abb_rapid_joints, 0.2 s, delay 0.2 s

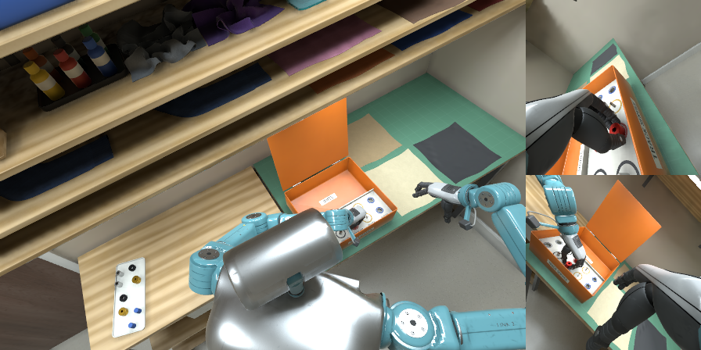R joints 88 77 -73 106 105 -64 -24, 471 -327 263, 0 0 -100, 63 78 0, 96, tips 15 -12 123, 21 106 124, 4 106 125. L joints 52 1 -72 93 16 -80 49, 439 -113 71, 0 0 -100, -87 49 0, 17, tips 13 -30 125, 20 -62 125, 4 -62 125. Torso joints 306. Base. Camera -56 -77 1178, 48 29 -83, 29 -94 -16
T_ROB_R: MoveAbsJ [88.3,76.6,-73.4,106.0,104.8,-63.9,-24.2], vmax, fine, tool0;
T_ROB_R: g_MoveTo 96.0;
T_ROB_R: Set_thumb [15.0,-12.0,123.1];
T_ROB_R: Set_index [21.2,105.6,124.3];
T_ROB_R: Set_middle [4.0,106.3,125.3];
T_ROB_L: MoveAbsJ [52.2,0.7,-72.4,93.4,16.3,-79.9,49.2], vmax, fine, tool0;
T_ROB_L: g_MoveTo 17.1;
T_ROB_L: Set_thumb [13.5,-30.1,124.6];
T_ROB_L: Set_index [19.9,-62.2,125.5];
T_ROB_L: Set_middle [3.7,-62.3,125.4];
Set_torso [306.3];
Set_base [0.0,0.0,0.0];

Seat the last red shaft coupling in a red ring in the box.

T_ROB_L: g_MoveTo 23.3;
T_ROB_L: Set_thumb [13.2,-26.7,124.7];
T_ROB_L: Set_index [19.9,-66.2,125.6];
T_ROB_L: Set_middle [3.4,-66.1,125.6];
Set_base [-0.1,0.0,0.0];
